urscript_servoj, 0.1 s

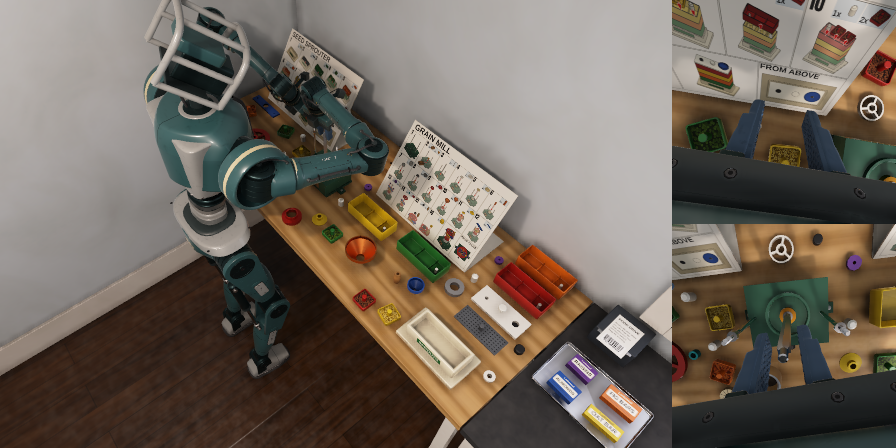R joints 83 20 -84 108 -107 93 79, 421 -13 218, 21 3 -98, 13 -99 0, 27. L joints 98 42 -122 117 -132 60 91, 490 170 144, 52 -1 -85, -2 -100 0, 39. Torso joints 496. Base. Camera -331 -1024 1371, 38 48 -79, 78 -62 0
servoj([1.4497, 0.3512, -1.4711, 1.8894, -1.8664, 1.6201, 1.3841]) # right
rq_move(192) # right
servoj([1.7177, 0.7340, -2.1264, 2.0396, -2.3069, 1.0414, 1.5841]) # left
rq_move(164) # left
set_torso([0.496])
set_base([0.000, 0.000, 0.0000])

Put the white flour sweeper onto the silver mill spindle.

servoj([1.4959, 0.3521, -1.4255, 1.8882, -1.8095, 1.6574, 1.3633]) # right
rq_move(117) # right
